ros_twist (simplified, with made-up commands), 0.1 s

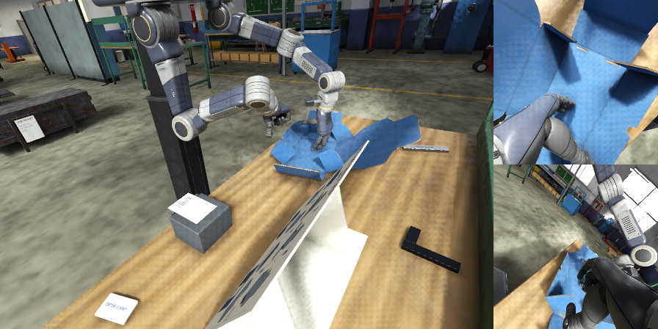R 389 -96 150, 1 21 -98, 5 98 21, 32, tips 16 15 109, 16 80 114, 6 44 74, -10 40 66, -21 39 60. L 473 76 58, -65 35 -67, -59 32 74, 96, tips 15 12 123, 21 -106 124, 4 -106 125, -12 -106 121, -28 -105 102. Base. Camera 639 -867 521, -37 77 -53, 92 39 -8

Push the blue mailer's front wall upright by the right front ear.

right_twist: {linear: {x: -0.021, y: 0.052, z: -0.020}, angular: {x: 0.00, y: 0.00, z: 0.00}}
right_gripper: {position: 0.018}
right_thumb: {thumb_x: 0.000, thumb_y: 0.000, thumb_z: 0.000}
right_index: {index_x: 0.004, index_y: -0.040, index_z: 0.001}
right_middle: {middle_x: 0.000, middle_y: 0.000, middle_z: 0.000}
right_ring: {ring_x: 0.000, ring_y: 0.000, ring_z: 0.000}
right_little: {little_x: 0.000, little_y: 0.000, little_z: 0.000}
left_twist: {linear: {x: 0.000, y: 0.000, z: 0.000}, angular: {x: 0.00, y: 0.00, z: 0.00}}
left_gripper: {position: 0.096}
left_thumb: {thumb_x: 0.000, thumb_y: 0.000, thumb_z: 0.000}
left_index: {index_x: 0.000, index_y: 0.000, index_z: 0.000}
left_middle: {middle_x: 0.000, middle_y: 0.000, middle_z: 0.000}
left_ring: {ring_x: 0.000, ring_y: 0.000, ring_z: 0.000}
left_little: {little_x: 0.000, little_y: 0.000, little_z: 0.000}
cmd_vel: {linear: {x: 0.000, y: 0.000}, angular: {z: 0.00}}
